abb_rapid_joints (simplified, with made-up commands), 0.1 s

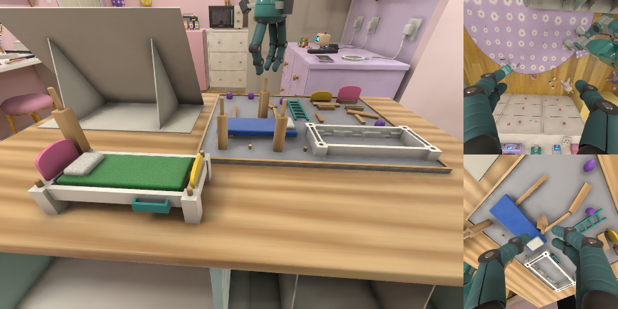R joints 80 85 -80 79 -78 79 -85, 475 -494 952, 0 0 -100, 9 -100 0, 34, tips 0 -26 146, 12 25 147, -12 26 147. L joints 64 112 -39 124 -64 93 -104, 300 389 1097, 0 0 -100, -76 -65 0, 112, tips 0 66 145, 12 -64 147, -12 -64 147. Torso joints 484. Base. Head -46 35. Camera 170 -63 1057, 57 -59 -57, -72 -70 0
T_ROB_R: MoveAbsJ [80.2,85.0,-80.4,78.9,-78.1,78.9,-84.5], v10, fine, tool0;
T_ROB_R: g_MoveTo 34.2;
T_ROB_R: Set_thumb [0.0,-26.0,145.7];
T_ROB_R: Set_index [11.5,25.0,146.9];
T_ROB_R: Set_middle [-11.5,25.6,146.9];
T_ROB_L: MoveAbsJ [63.7,111.7,-39.3,123.6,-64.1,92.9,-103.9], v10, fine, tool0;
T_ROB_L: g_MoveTo 112.5;
T_ROB_L: Set_thumb [0.0,65.6,145.3];
T_ROB_L: Set_index [11.5,-63.9,146.8];
T_ROB_L: Set_middle [-11.5,-64.0,146.8];
Set_torso [483.8];
Set_base [0.0,0.0,0.0];
Set_head [-45.7,35.1];

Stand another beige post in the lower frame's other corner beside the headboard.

T_ROB_R: MoveAbsJ [81.5,85.8,-82.6,80.2,-77.9,77.5,-93.0], v100, fine, tool0;
T_ROB_R: g_MoveTo 33.9;
T_ROB_R: Set_thumb [0.0,-26.1,145.7];
T_ROB_R: Set_index [11.5,24.8,146.9];
T_ROB_R: Set_middle [-11.5,26.2,147.0];
T_ROB_L: g_MoveTo 112.7;
T_ROB_L: Set_index [11.5,-64.7,146.7];
T_ROB_L: Set_middle [-11.5,-64.8,146.6];
Set_base [0.1,0.1,0.0];
